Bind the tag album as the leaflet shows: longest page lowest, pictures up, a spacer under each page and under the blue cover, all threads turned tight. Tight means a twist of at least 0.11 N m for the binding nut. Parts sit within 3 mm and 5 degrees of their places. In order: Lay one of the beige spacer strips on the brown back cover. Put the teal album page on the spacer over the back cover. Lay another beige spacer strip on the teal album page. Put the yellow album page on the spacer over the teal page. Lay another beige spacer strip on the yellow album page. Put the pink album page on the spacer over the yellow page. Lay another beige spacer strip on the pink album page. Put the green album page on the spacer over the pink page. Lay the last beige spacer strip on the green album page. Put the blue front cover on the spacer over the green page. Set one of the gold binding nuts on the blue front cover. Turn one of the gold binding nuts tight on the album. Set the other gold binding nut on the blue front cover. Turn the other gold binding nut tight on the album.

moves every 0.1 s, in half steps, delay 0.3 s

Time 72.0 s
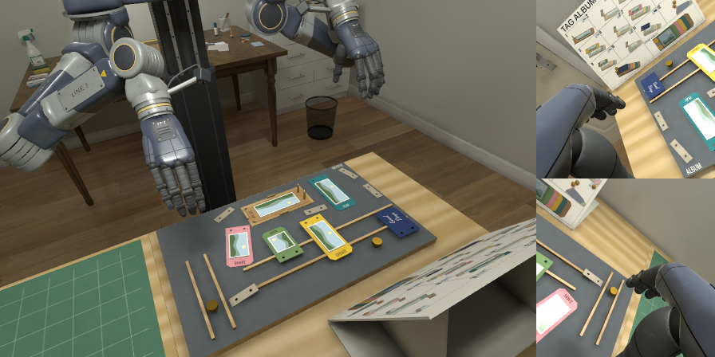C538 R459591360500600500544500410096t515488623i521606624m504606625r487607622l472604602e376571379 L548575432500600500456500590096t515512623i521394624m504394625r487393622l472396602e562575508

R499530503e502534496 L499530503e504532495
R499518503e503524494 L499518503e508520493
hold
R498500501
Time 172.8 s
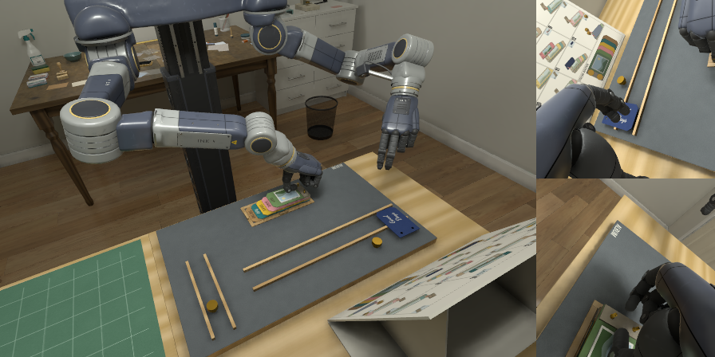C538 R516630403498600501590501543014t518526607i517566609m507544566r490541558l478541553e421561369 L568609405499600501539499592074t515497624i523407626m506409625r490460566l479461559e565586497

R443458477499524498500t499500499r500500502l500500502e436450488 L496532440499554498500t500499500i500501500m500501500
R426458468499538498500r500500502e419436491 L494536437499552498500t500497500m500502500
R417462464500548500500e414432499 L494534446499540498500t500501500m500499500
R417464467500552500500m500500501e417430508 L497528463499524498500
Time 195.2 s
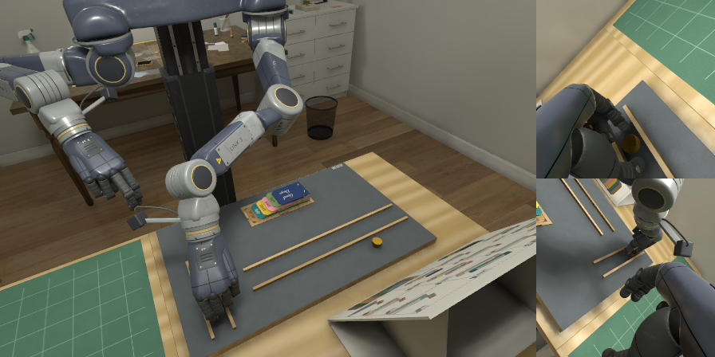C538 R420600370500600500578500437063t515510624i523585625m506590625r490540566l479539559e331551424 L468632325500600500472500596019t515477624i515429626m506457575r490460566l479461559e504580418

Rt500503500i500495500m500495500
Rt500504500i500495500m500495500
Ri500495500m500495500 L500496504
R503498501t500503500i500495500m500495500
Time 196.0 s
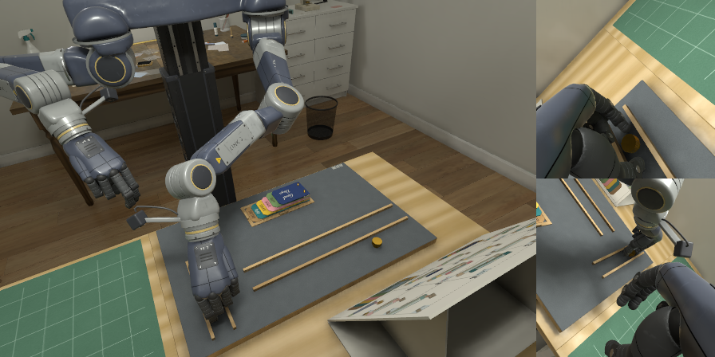C538 R420600370500600500578500437041t515518624i523572625m506578625r490540566l479539559e331551424 L468632325500600500472500596019t515477624i515429626m506457575r490460566l479461559e505579418

Rt500504500i500496500m500495500
Ri500496500m500495500 Lt500496501i500506500
Rt500504500i500496500m500495500 L502498503
Rt500504500i500496500m500495500 Lt500495500i500506500
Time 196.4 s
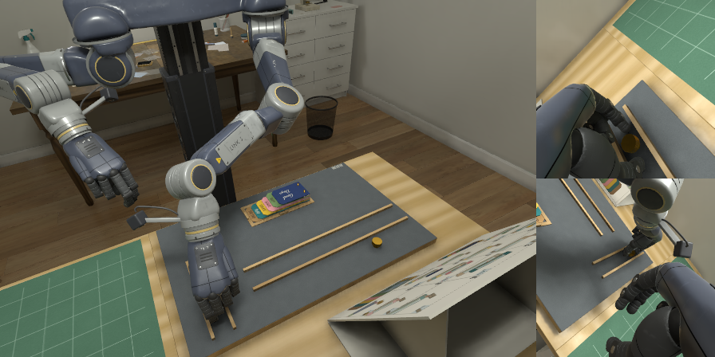C538 R420600370500600500578500437032t515522624i523567625m506571625r490540566l479539559e331551424 L468632325500600500472500596019t515477624i515429626m506457575r490460566l479461559e505579418

Rt500504500i500496500m500495500 Lt500494500i501506500
Rt500504500i500496500m500495500 Lt500494500i501506500
Rt500504500i500495500m500495500 Lt500495500i501507500
Rt500504500i500495500m500495500 Lt500497499i500505499m500500499
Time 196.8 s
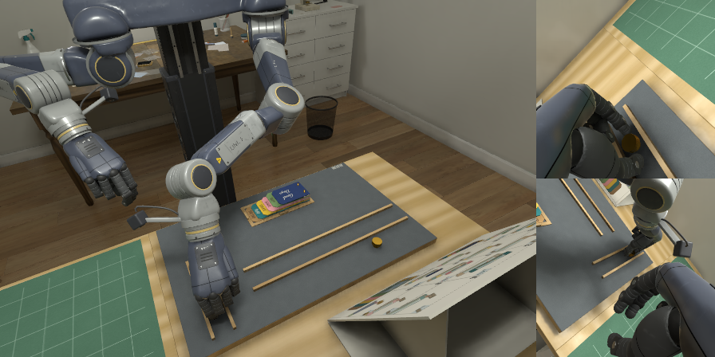C538 R420600370500600500578500437022t515527624i523562625m506565625r490540566l479539559e331551424 L468632325500600500472500596012t515473625i515435626m506457575r490460566l479461559e505579418

Rt500504500i500495500m500495500 Lt500493497i501509497m500500497r500500498l500500499
Rt500504500i500495500m500495500 Lt500491497i501510496r500500497l500500497
Rt500504500i500495500m500495500 Lt501488497i502510497m500500497r500500497
Rt500504500i500496500m500495500 Li501510497m500500497r500500497l501500498
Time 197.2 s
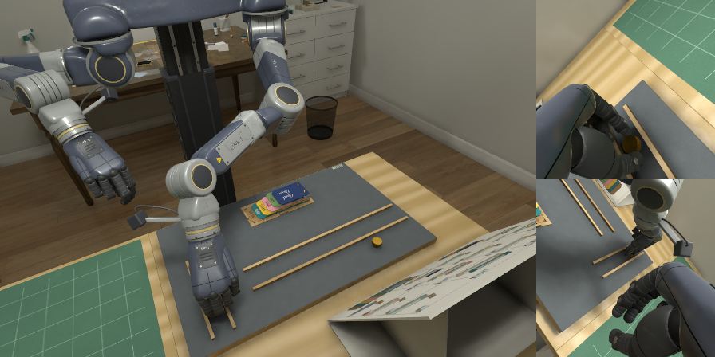C538 R420600370500600500578500437011t515531624i524556625m506559625r490540566l479539559e331551424 L468632325500600500472500596008t515471625i516438626m506457574r490460566l479461559e505579418

Rt500504500m500496500 Lt501489497m500500497r500500497l501499498
Rt500505500 Lm500500497r500500497l501499498
R505500504t500505500 L501494502
R522506510t500505500 L500480504m500500497r500500497l500500498
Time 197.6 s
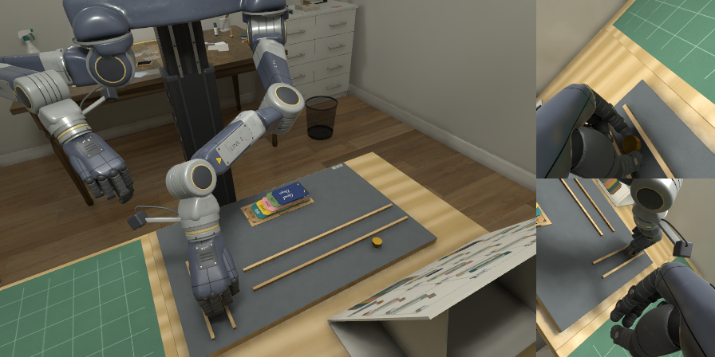C538 R420600370500600500578500437001t515536624i524551626m506552625r490540566l479539559e331551424 L468632325500600500472500596007t515470624i515439626m506456570r490460562l479460556e505579418

R544514516498504501500t500502499i500498499m500498499 L503464510
R566522522497508502500t500506497i499496498m500496498r500500498l500500498 L515446522500508500500m500500497l500500498
R581526529498510504500t500507497r500500497 L528440537500516500500m500500497r499499498l500499498
R590528532498510504500t500504499i499498499m500499499l501500497 L544456560500524500500
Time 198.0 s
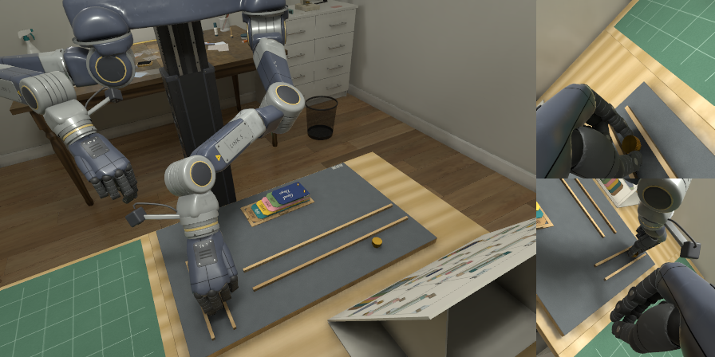C538 R423601371500600500577500437000t515541625i524551626m506551625r490540566l479539559e332551422 L468629326500600500473500596007t515470624i515439626m507456567r491460559l479460553e505579417

R594530531498512504500r500500497 L556478581500532500500
R594530531496514505500l500501498 L560490592501538502500m500499499r500498499l500499500e605538562
R591530531495514503500r499501498 L559498595503542501500e596534571
R591530531497514502500 L561500594502544499500e584534578
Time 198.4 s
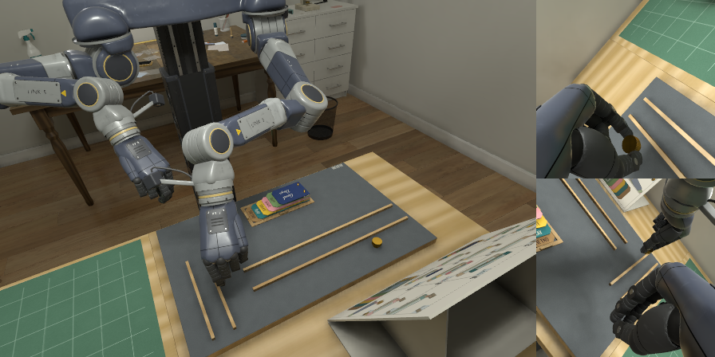C538 R441608377498600499573501431000t515541624i524550625m506550625r490540563l479539557e342550400 L475619335500600499486501599007t515470624i515439626m507456564r490459557l479459551e518581421

R592530532498514504500 L559500595502546499500e574532584
R592530532496514505500 L559500595503546501500e564528588
R591530533496512505500 L560500592503546501500e555524588
R588532533498510504500 L560500592500546500500e546520589
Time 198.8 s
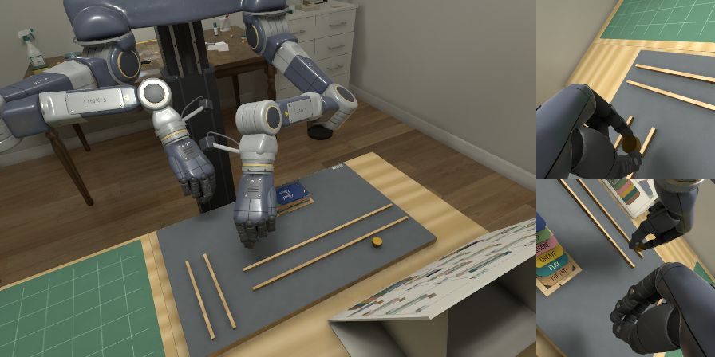C538 R461615382495600497565501424000t515541624i523550625m506550625r490541561l478540555e370557375 L488619355500600499517501598008t515470624i515439626m507455563r490458556l478458551e540589436

R580534528499508503500 L560500592500544500500e537518589
R558534520498506501500 L558500593503540501500e529514587
R535532512 L557500592503538501500e522512582
R514526508500500500500 L552502583503534501500e513512575
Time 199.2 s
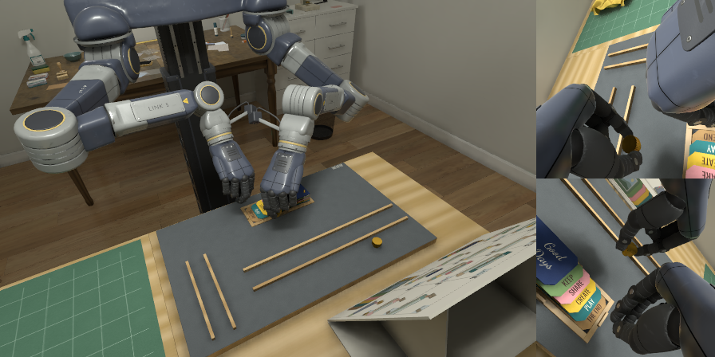C538 R479621388491600495558501419000t515541624i523550625m506550625r490541561l478541555e403564367 L500619373500600499546501589008t515470624i515439626m507455563r490458556l478458551e552595456

R502520503 L545506574503526501500e507510565
R497514499 L534512554502516499500
R497510499 L520516535502508499500
R497510502 L509510516
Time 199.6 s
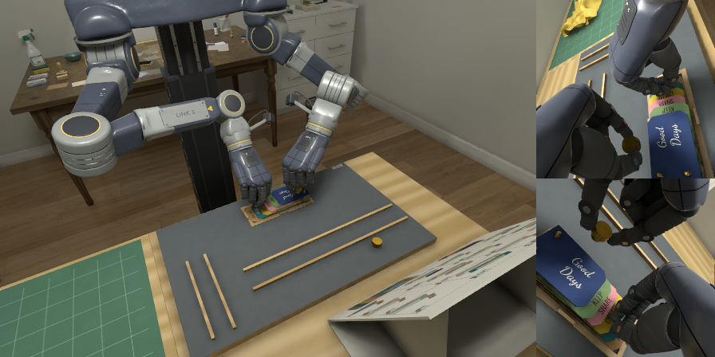C538 R488628391490599495556502417000t515541624i523550625m506550625r490541561l478541555e415568369 L514619394500600499570501571008t515470624i515439626m507455563r490458556l478458551e557598475

R497512502t501506498m500497499
Ri500498500r500501498l500500499
Rl500500498
Rr500501498
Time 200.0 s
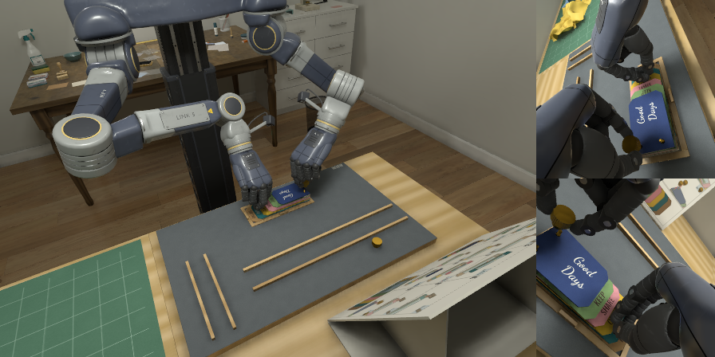C538 R488630391491599495556501417000t515541624i523549625m506550625r490541561l478541555e415569369 L518621400500600500574500568008t515470624i515439626m507455563r490458556l478458551e557600483

Rr500501498
hold
hold
L497500499
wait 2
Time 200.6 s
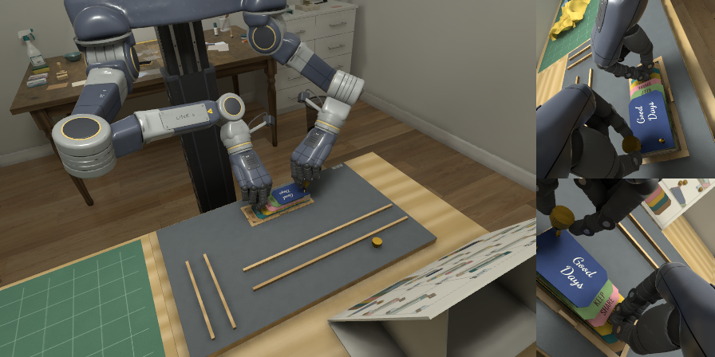C538 R488630391491599495556501417000t515541624i523548625m506549625r490543558l478541553e415569369 L518621400500600500574500568008t515470624i515439626m507455563r490458556l478458551e557600483

hold
L498502497500502500500
L497504495
L498506497
L499508498498500501500
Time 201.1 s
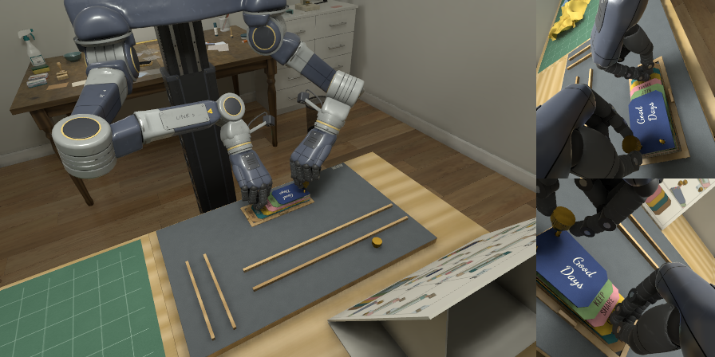C538 R488630391491599495556501417000t515541624i523548625m506549625r490543558l478540553e415569369 L518621400500600500574500568008t515470624i515439626m507455563r490458556l478458551e557600483

L500508500
L498508501
L498506501
L500504500
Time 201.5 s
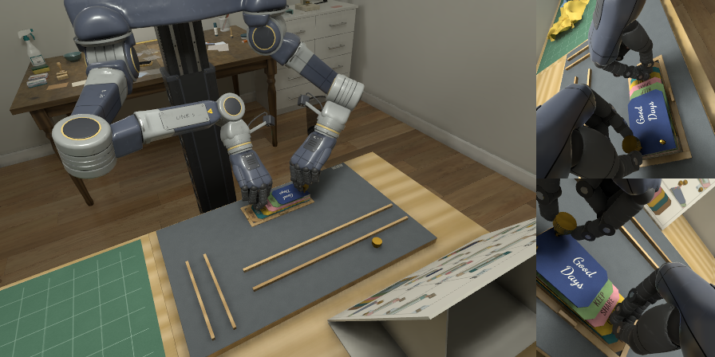C538 R488630391491599495556501417000t515541624i523548625m506549625r490543558l478540553e415569369 L517623399499600500574501567008t515470624i515439626m507455563r490458556l478458551e556601483

L500502500
hold
hold
Lt501496499i501504499m500500501r500500501l500500501
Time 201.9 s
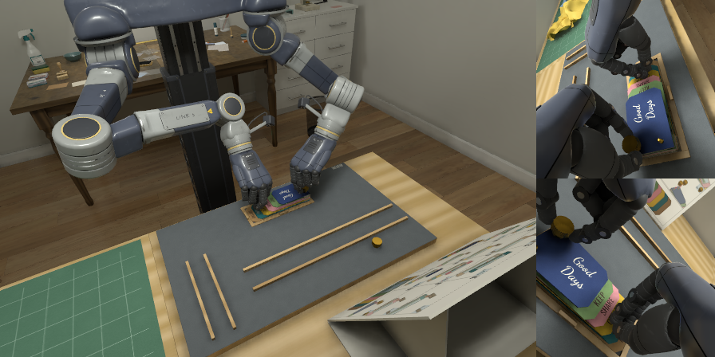C538 R488630391491599495556501417000t515541624i523548625m506549625r490543558l478540553e415569369 L517625399499600499574501567008t515470624i515439626m507455563r490458556l478458551e556602483

Lt500504500i500496500m500500502r500501502
Lt500505500i500495500m500500503r500501502l500501502
Li499496500r500501502l501501502
Lt501502500m500500502r500500502
Lm500500502r500500502l501500502
Lt501499500i500501500
Lt501495499i501505499m500500502r500500501l500500501
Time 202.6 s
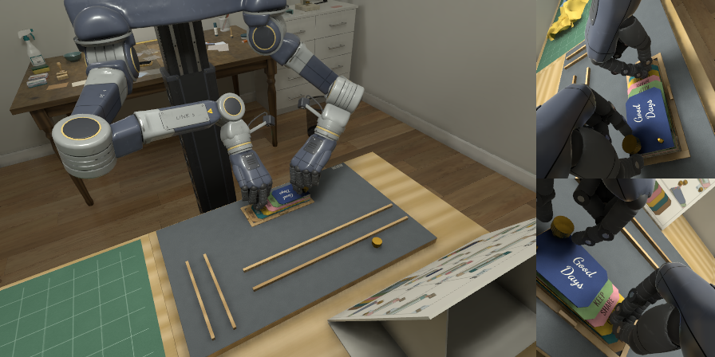C538 R488630391491599495556501417000t515541624i523548625m506549625r490543558l478540553e415569369 L517625399499600499574501567015t515474624i515434626m507455566r490459558l478459553e556602483

Lt501489498i502511498r500500501
Lt501487498i502513498l500500501
Lt498489498i502511498
Lt497490498
Lt496489498i502511497m500500501r500500501
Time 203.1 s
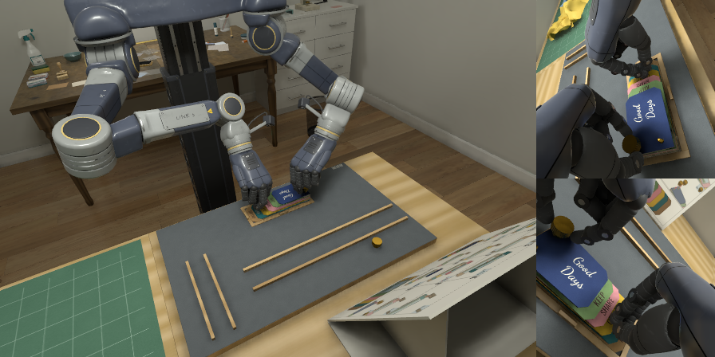C538 R488630391491599495556501417000t515541624i523548625m506549625r490543558l478540553e415569369 L517625399499600499574501567009t517471624i516438625m507455568r490459561l478459555e556602483

Li503511496
Lt497488497i504512496
Lt497487497i504512496
Lt497486498i503513497
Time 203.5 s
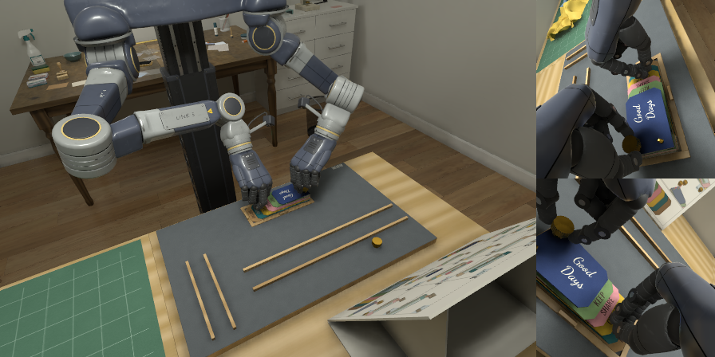C538 R488630391491599495556501417000t515541624i523548625m506549625r490543558l478540553e415569369 L517624399499600499574501567008t514470625i517439626m507455569r490459562l478459556e556602483

Li501513497
Lt500486498
Lt497498500i503502500
Lt495501500i504499500
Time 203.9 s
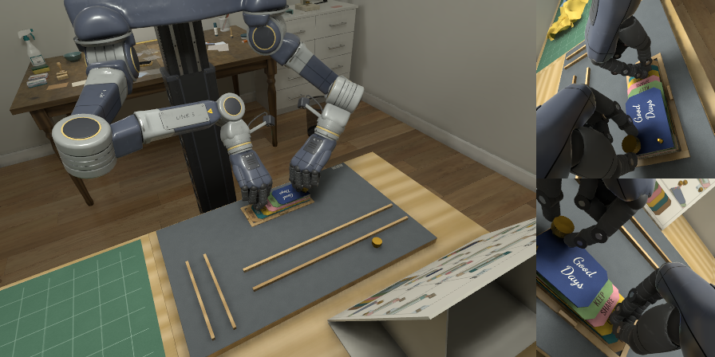C538 R488630391491599495556501417000t515541624i523548625m506549625r490543558l478540553e415569369 L517625399499600500574501567005t508468625i524441626m507455569r490459562l478459556e556602483

Lt496502499i504498499
Lt500505499i499496499
Lt508507500i493493500
Lt513507500i487493500
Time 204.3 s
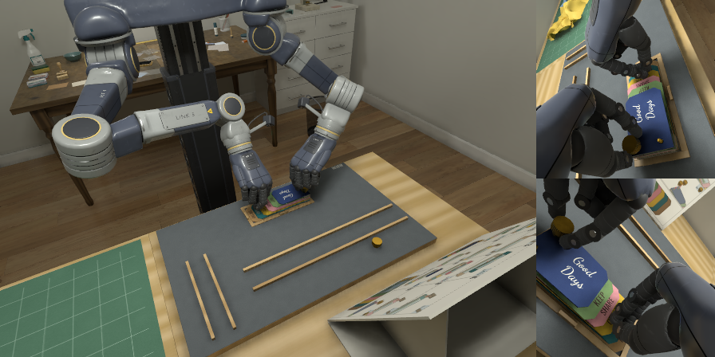C538 R488630391491599495556501417000t515541624i523548625m506549625r490543558l478540553e415569369 L517624399499600499574501567002t502466625i528443626m507455569r490459562l478459556e556602483

Lt514505500i488496500
Lt508499500i493502500
Lt504492499i499508499
Lt501487498i501512498
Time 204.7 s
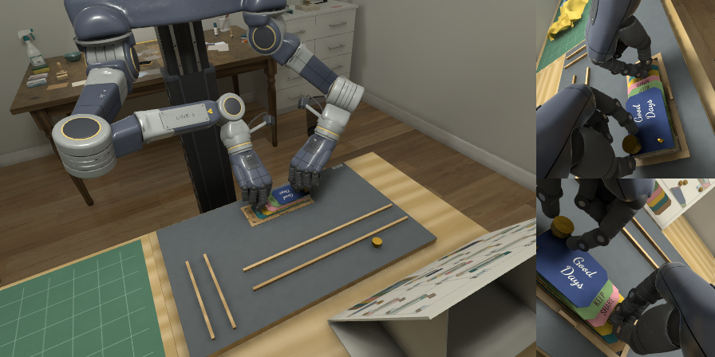C538 R488630391491599495556501417000t515541624i523548625m506549625r490543558l478540553e415569369 L517625399499600499574501567012t508472624i522436626m507455569r490459562l478459556e556602483

Lt498489498i502512498
Li502511497
Lt497490497
Lt497489497i503511496
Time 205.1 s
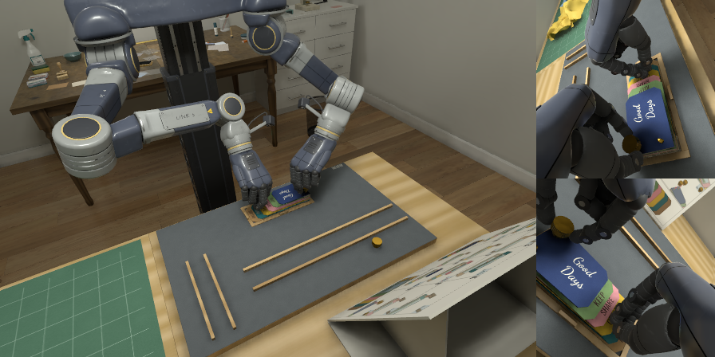C538 R488630391491599495556501417000t515541624i523548625m506549625r490543558l478540553e415569369 L517625399499600499574501567009t516470624i515438626m507455569r490459562l478459556e556602483

Lt497488497i504511496
Lt497487498i505512497
Lt497486498
Lt498486498i502513497
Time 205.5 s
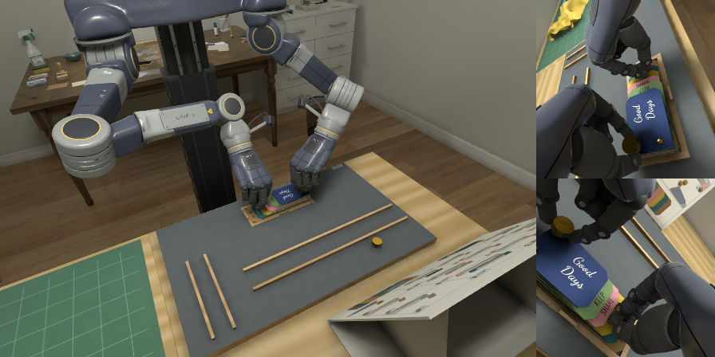C538 R488630391491599495556501417000t515541624i523548625m506549625r490543558l478540553e415569369 L517625399499600499574501567008t514470624i517439626m507455569r490459562l478459556e556602483

Li500513496
Lt497497499i503503499
Lt496500500i504500500
Lt495501500i504499500
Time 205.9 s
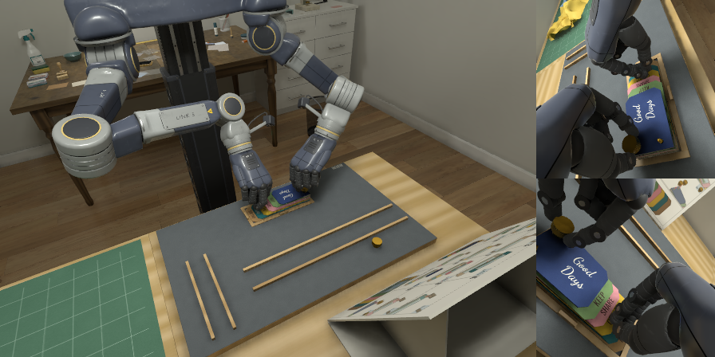C538 R488630391491599495556501417000t515541624i523548625m506549625r490543558l478540553e415569369 L517624399499600499574501567004t507467625i524441626m507455569r490459562l478459556e556602483

Lt498503500i501497500
Lt505506500i496494500
Lt511507500i489493500
Lt514506500i487495500
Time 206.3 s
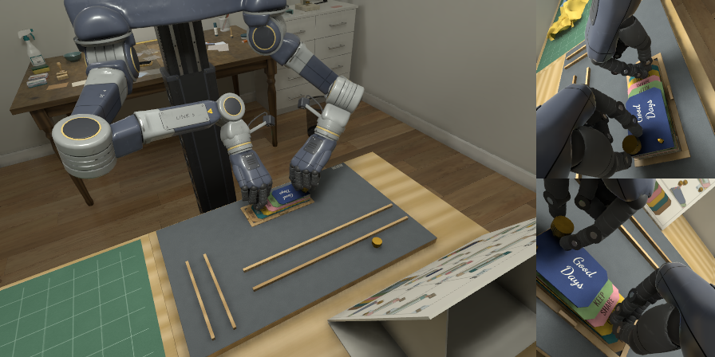C538 R488630391491599495556501417000t515541624i523548625m506549625r490543558l478540553e415569369 L517625399499600499574501567002t502466625i528442626m507455569r490459562l478459556e556602483

Lt511502499i491499499
Lt506495499i497505499
Lt502489498i501511498
Lt500488498i501513498
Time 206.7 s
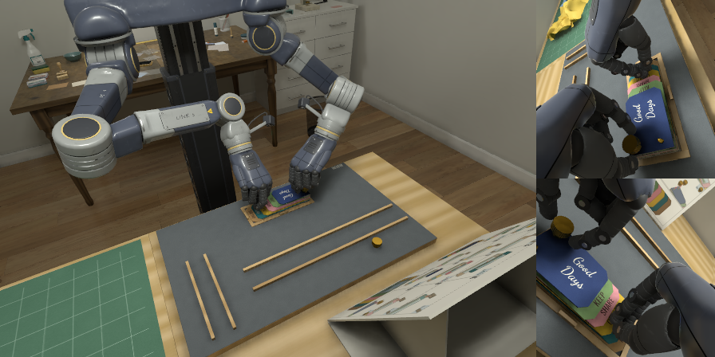C538 R488630391491599495556501417000t515541624i523548625m506549625r490543558l478540553e415569369 L517625399499600499574501567013t511473625i519435626m507455569r490459562l478459556e556602483

Lt497490498
Lt497490498
Lt497489497i503511496
Lt496488497i504511496
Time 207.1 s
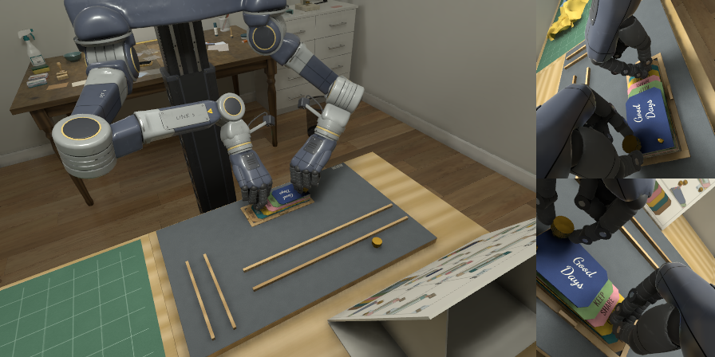C538 R488630391491599495556501417000t515541624i523548625m506549625r490543558l478540553e415569369 L517625399499600499574501567008t516470624i516439626m507455569r490459562l478459556e556602483

Lt496487497i505512496
Lt496487498i504512497
Lt498486498i503513497
Lt499486498
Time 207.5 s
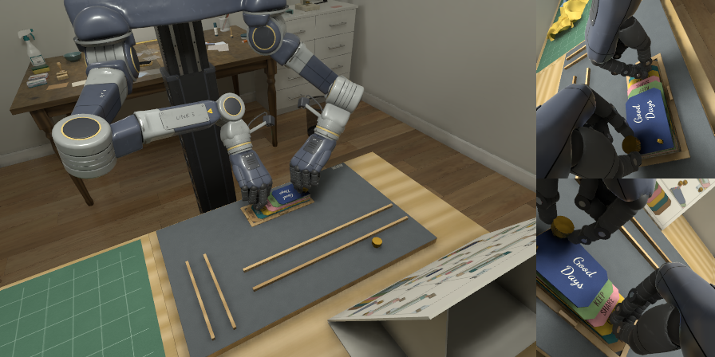C538 R488630391491599495556501417000t515541624i523548625m506549625r490543558l478540553e415569369 L517625399499600499574501567008t513470624i517439626m507455569r490459562l478459556e556602483

Li500513496
Lt496498499i503502499
Lt496502500i505499500
Li503497500
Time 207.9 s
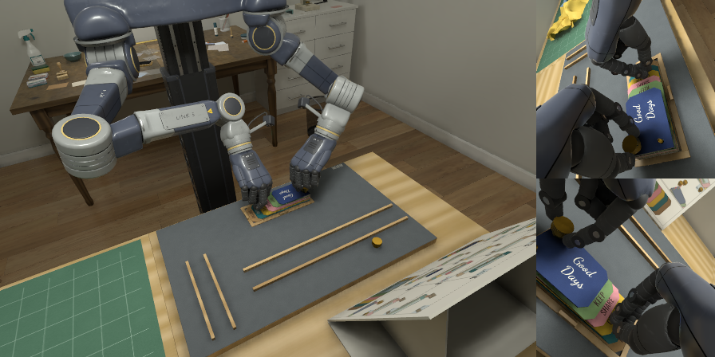C538 R488630391491599495556501417000t515541624i523548625m506549625r490543558l478540553e415569369 L517624399499600499574501567003t506466625i525442627m507455569r490459562l478459556e556602483

Lt502506500i498495500
L498500501t509507500i491493500
Lt514507500i487494500
Lt512503500i489498500
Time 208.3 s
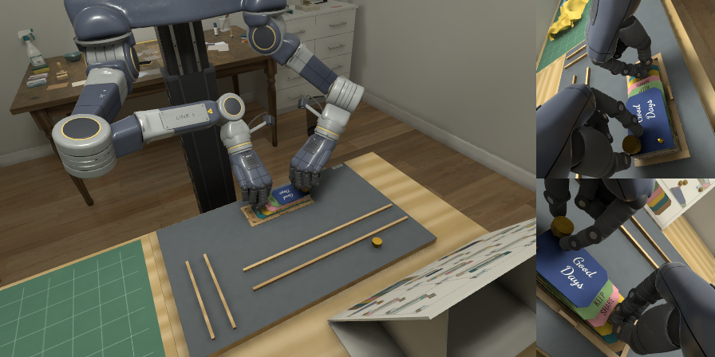C538 R488630391491599495556501417000t515541624i523548625m506549625r490543558l478540553e415569369 L517625399499600499574501567003t501467624i530442626m507455569r490459562l478459556e556602483

Lt507498499i494503499
Lt503491498i499509498
Lt501488498i501512498
Lt498489498i502511498
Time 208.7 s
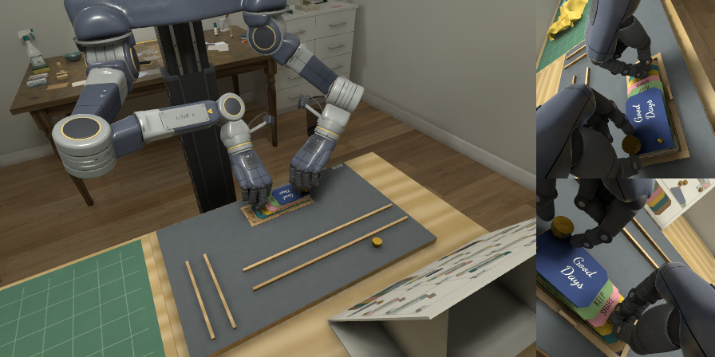C538 R488630391491599495556501417000t515541624i523548625m506549625r490543558l478540553e415569369 L517625399499600499574501567014t514473625i517435626m507455569r490459562l478459556e556602483

Li502511497
Lt497489498i503511497
Lt497489497i503511496
Lt497488497i504511496
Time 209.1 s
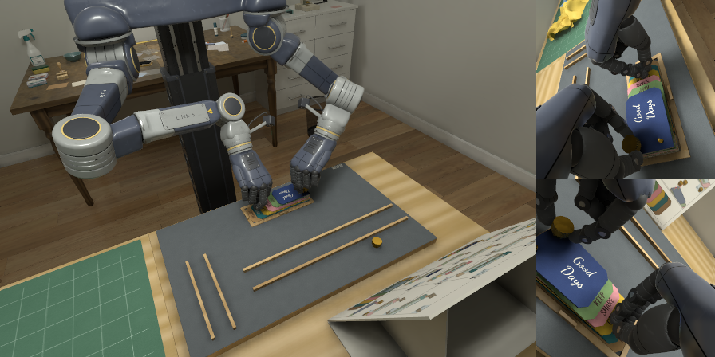C538 R488630391491599495556501417000t515541624i523548625m506549625r490543558l478540553e415569369 L517625399499600499574501567008t516470624i515439626m507455569r490459562l478459556e556602483

Lt497487497i504512496
Lt498486498i504512497
Lt499486498i502513497
hold
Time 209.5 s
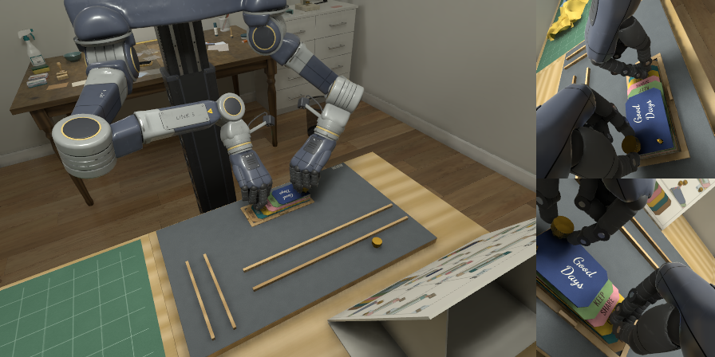C538 R488630391491599495556501417000t515541624i523548625m506549625r490543558l478540553e415569369 L517625399499600500574501567007t511469624i519439626m507455569r490459562l478459556e556602483

Lt497498500i502502500
Lt496500500i504499500
Lt495501500i504498500
Lt499504500i500496500
